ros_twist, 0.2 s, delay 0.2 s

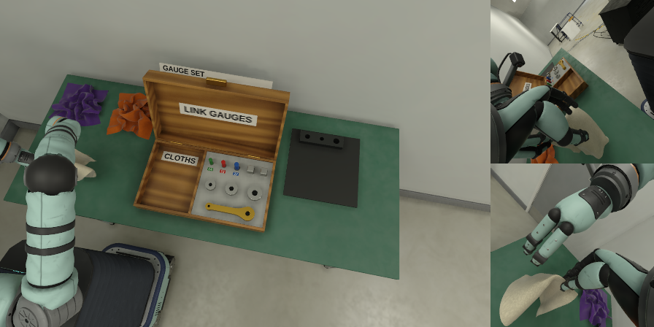R 465 31 198, 0 0 -100, 0 100 0, 0, tips 13 31 106, 18 43 106, 3 42 107. L 390 46 204, 0 0 -100, -7 100 0, 42, tips 11 -11 104, 21 -66 107, 2 -65 106. Base. Camera 200 -653 1107, 35 7 -93, 19 -98 0

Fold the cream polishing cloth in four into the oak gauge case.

right_twist: {linear: {x: 0.014, y: 0.017, z: -0.086}, angular: {x: 0.00, y: 0.00, z: 0.00}}
right_gripper: {position: 0.000}
right_thumb: {thumb_x: 0.000, thumb_y: 0.000, thumb_z: 0.000}
right_index: {index_x: 0.000, index_y: 0.000, index_z: 0.000}
right_middle: {middle_x: 0.000, middle_y: 0.000, middle_z: 0.000}
left_twist: {linear: {x: -0.055, y: 0.078, z: -0.001}, angular: {x: -0.01, y: -0.02, z: 0.27}}
left_gripper: {position: 0.046}
left_thumb: {thumb_x: 0.005, thumb_y: -0.006, thumb_z: 0.000}
left_index: {index_x: 0.000, index_y: 0.000, index_z: 0.000}
left_middle: {middle_x: 0.000, middle_y: 0.000, middle_z: 0.000}
cmd_vel: {linear: {x: 0.000, y: 0.000}, angular: {z: 0.00}}
